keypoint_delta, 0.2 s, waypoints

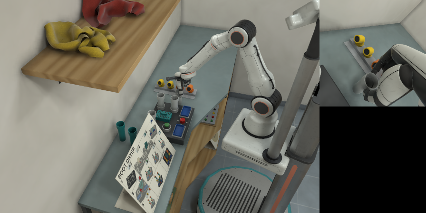R 107 1178 1436, 1 100 0, -10 0 99, 24, tips 21 35 176, 22 99 177, 9 62 98, -14 57 88, -30 57 79. Base. Camera 1283, -1 67 74, 100 2 0

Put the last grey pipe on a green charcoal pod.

R498484497499501515502501486t502516496i502484496m500500496r499500496l500501497 B500500500
